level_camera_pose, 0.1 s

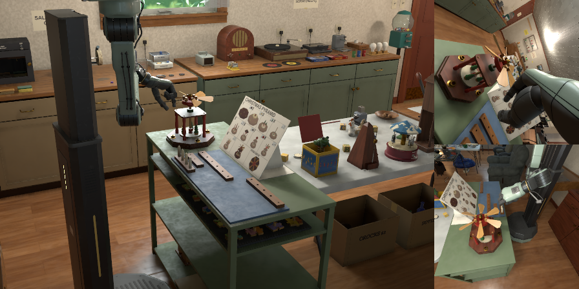R -225 726 2267, 43 86 -28, 74 -16 65, 12, tips 19 34 149, 21 79 150, 8 52 90, -13 48 79. Base. Camera 1772, 0 38 92, 100 -1 0
R444681817543586472574484565012t500500500i500500500m500500500r500500500 B500500500

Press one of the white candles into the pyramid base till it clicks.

R441692809551580467570485570012i500499500m500500499
